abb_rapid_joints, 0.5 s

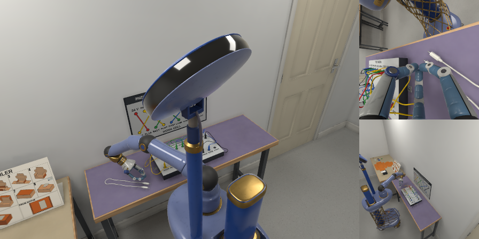R joints -19 75 15 51 -23 103 -6, 479 145 68, -56 -47 -68, 52 44 -74, 3, tips 0 -10 146, 8 4 145, -8 4 145. Torso joints 594. Base. Camera -486 467 1157, 69 -44 -57, -57 -82 -6
MoveAbsJ [-19.0,74.6,14.6,51.0,-22.6,103.2,-6.4], vmax, fine, tool0;
g_MoveTo 2.9;
Set_thumb [0.0,-10.2,145.9];
Set_index [7.7,4.1,145.2];
Set_middle [-8.4,4.5,145.2];
Set_torso [594.0];
Set_base [0.0,0.0,0.0];

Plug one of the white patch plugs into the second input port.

MoveAbsJ [-19.0,79.3,13.9,45.4,-21.1,106.1,-4.5], vmax, fine, tool0;
g_MoveTo 24.7;
Set_thumb [0.0,-20.3,146.2];
Set_index [17.7,10.5,146.5];
Set_middle [-17.7,10.0,146.5];
